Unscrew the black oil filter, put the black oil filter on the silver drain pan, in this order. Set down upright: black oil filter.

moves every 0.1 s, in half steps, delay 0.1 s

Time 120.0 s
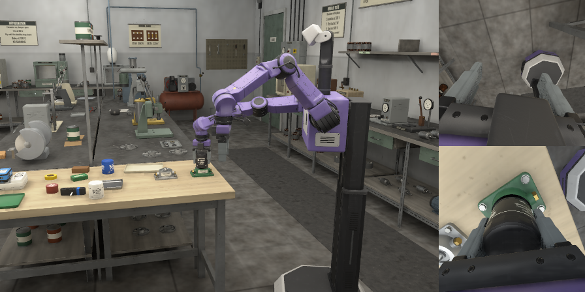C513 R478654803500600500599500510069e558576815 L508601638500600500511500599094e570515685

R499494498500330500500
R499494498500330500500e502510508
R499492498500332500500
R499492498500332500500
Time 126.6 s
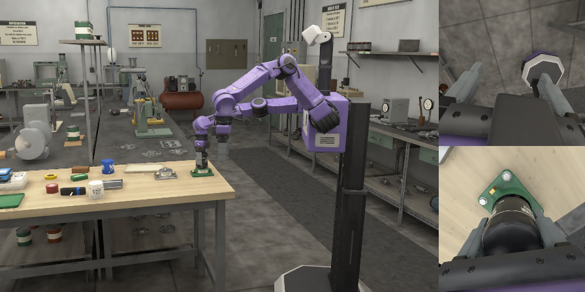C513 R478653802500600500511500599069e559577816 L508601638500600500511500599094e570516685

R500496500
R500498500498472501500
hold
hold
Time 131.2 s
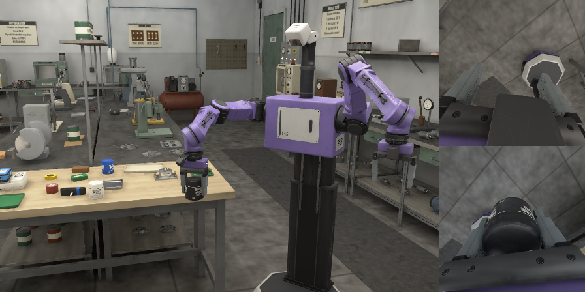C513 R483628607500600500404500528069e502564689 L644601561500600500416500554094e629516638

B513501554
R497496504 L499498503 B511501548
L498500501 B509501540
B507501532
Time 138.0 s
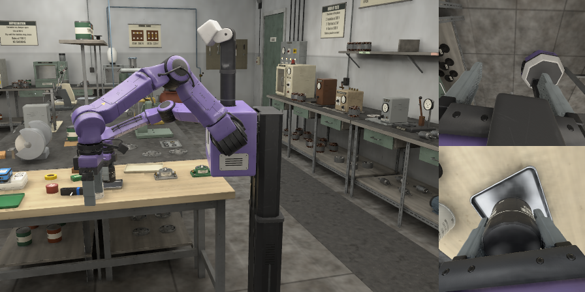C513 R362660750500600500507500600069e440574755 L415601526500600500491500600094e467516585

R502504499500504500500
hold
hold
R500498500
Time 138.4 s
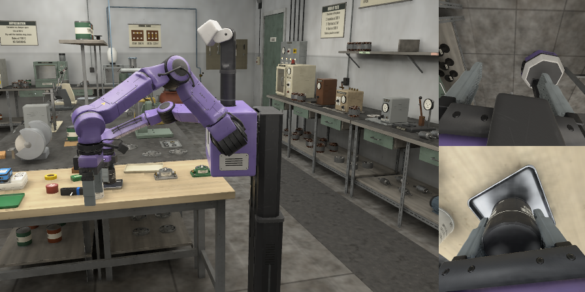C513 R362661750500600500509500600069e440575754 L415601526500600500491500600094e467516585

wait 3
R500504500
R500508500
R502512499
R502514499
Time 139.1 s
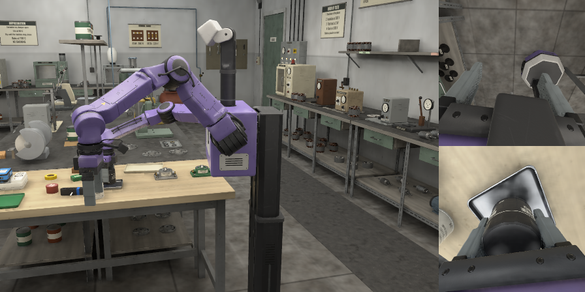C513 R362661750500600500509500600069e440575754 L415601526500600500491500600094e467516585

R502514499
R500514500
R500514500
R500514500
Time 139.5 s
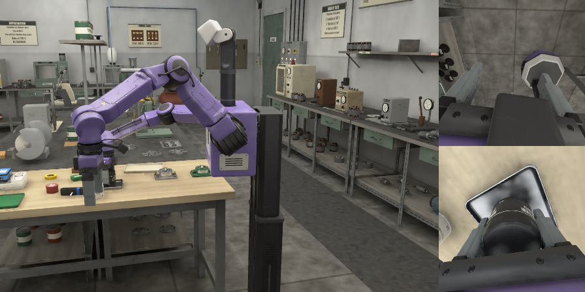C513 R362664750500600500509500600069e439577753 L415601526500600500491500600094e467516585

R500514500
R500514500
R500498500
hold
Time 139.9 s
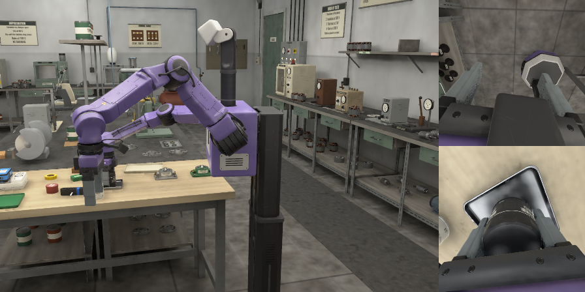C513 R362665750500600500509500600069e439578752 L415601526500600500491500600094e467516585

hold
hold
R502498499
hold
R502500499500500500525
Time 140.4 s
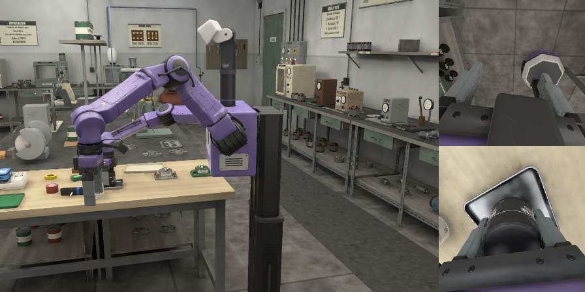C513 R362665750500600500509500600069e439577753 L415601526500600500491500600094e467516585

hold
R500500500
hold
R500492500
R500474500
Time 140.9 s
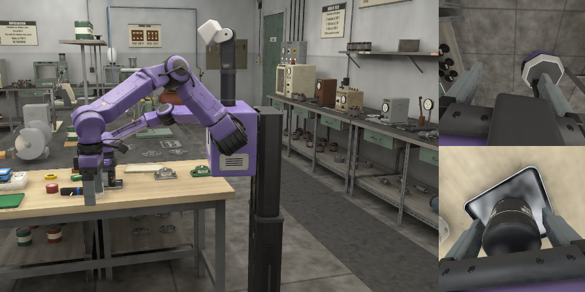C513 R362665750500600500509500600094e439577753 L415601526500600500491500600094e467516585

R500448500
R500418500
R500390500
R502372499
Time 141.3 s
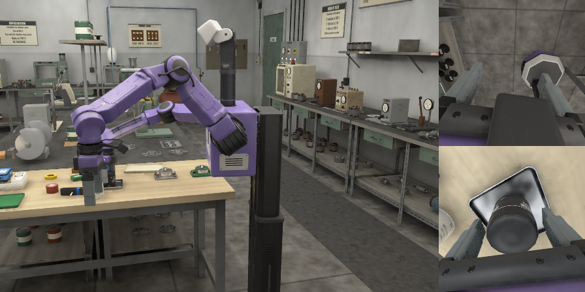C513 R362657750500600500509500600094e440571756 L415601526500600500491500600094e467516585

R502368499
R502380499
R502406499e512468512
R500440500e507482505
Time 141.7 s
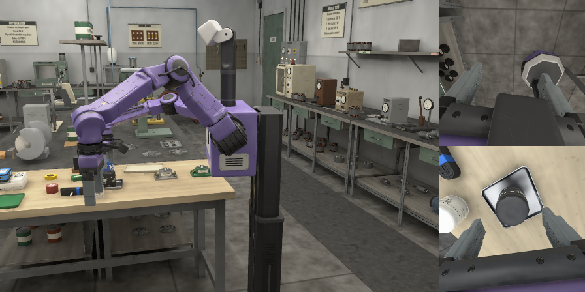C513 R362640750500600500509500600094e443564758 L415601526500600500491500600094e467516585

hold
hold
hold
hold
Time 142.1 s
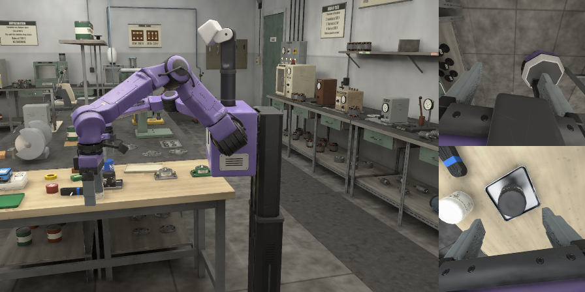C513 R362633750500600500509500600094e444562759 L415601526500600500491500600094e467516585

hold
hold
hold
hold
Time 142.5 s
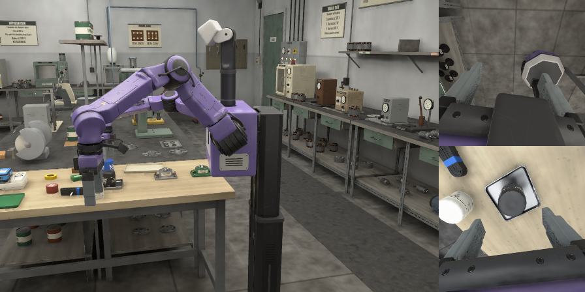C513 R362632750500600500509500600094e444562759 L415601526500600500491500600094e467516585

hold
hold
hold
